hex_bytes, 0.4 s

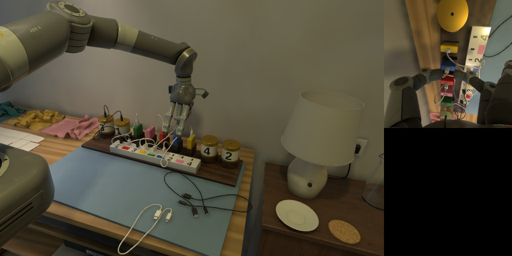R -19 433 935, 3 99 12, -35 12 -93, 22, tips 0 -23 158, 30 125 157, 0 22 160, -30 124 157. Base. Camera 627, 2 45 89, 100 -4 0

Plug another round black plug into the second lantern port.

9C0B116286E28BA9B4DB3800800800800800800800800800800800800800800800
